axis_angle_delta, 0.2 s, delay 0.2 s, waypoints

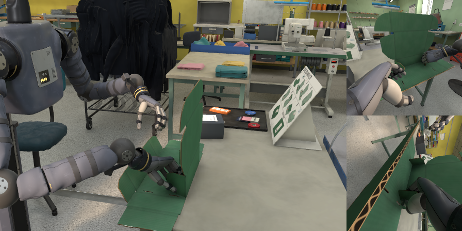R 568 -110 18, 63 -11 -77, 19 98 2, 0, tips 11 45 121, 16 57 126, 4 55 125, -12 53 121, -28 52 109. L 427 153 115, 0 -64 -77, -96 21 -17, 62, tips 15 -9 124, 21 -85 126, 4 -85 125, -12 -86 122, -28 -87 109. Base. Camera 712 -1015 591, -15 93 -34, 99 17 2

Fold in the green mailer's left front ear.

right position: -0.2 -0.5 -2.0; rotation: -0.32 0.94 -0.11 2.1; thumb: 0.8 2.4 -1.3; index: 0.4 -2.2 -0.9; middle: 0.0 -0.8 -0.4; ring: 0.1 -0.2 0.0; little: 0.0 0.0 0.0
left position: -1.1 1.2 -0.6; rotation: -0.86 0.46 0.24 8.3; gripper: 6.2; thumb: 0.0 0.0 0.0; index: 0.0 0.0 0.0; middle: 0.0 0.0 0.0; ring: 0.0 0.0 0.0; little: 0.0 0.0 0.0
base: 0.0 0.0 0.0
